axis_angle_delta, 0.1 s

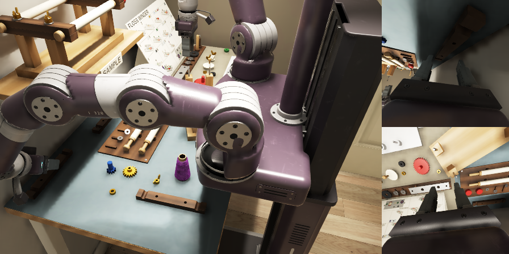R 312 -419 200, -1 0 -100, 0 100 0, 43. L 597 142 51, 15 -69 -71, 98 22 0, 58. Base. Camera 24 639 700, 19 -76 -63, -97 -26 1

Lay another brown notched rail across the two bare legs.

right position: 0.0 0.0 0.0
left position: 0.0 -0.3 -1.1
base: 0.0 0.0 0.0
